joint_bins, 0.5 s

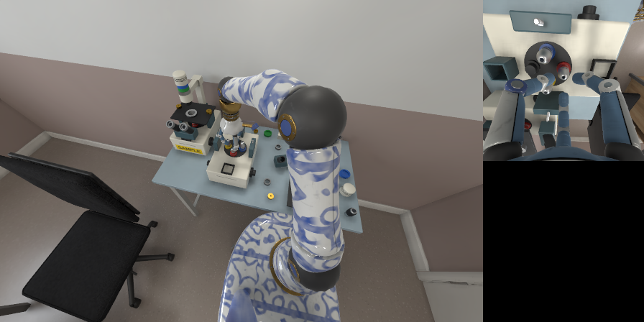R joints -30 27 8 91 -4 62 -111, 456 288 177, 0 1 -100, -86 51 0, 34, tips 0 -25 147, 22 12 146, -22 13 147. Torso joints 463. Base. Camera 10 165 715, 55 11 -83, 19 -98 0

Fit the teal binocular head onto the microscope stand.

151 108 119 135 135 141 130 115 128 114 128 140 135 128 116 134 128 128 128 128 128
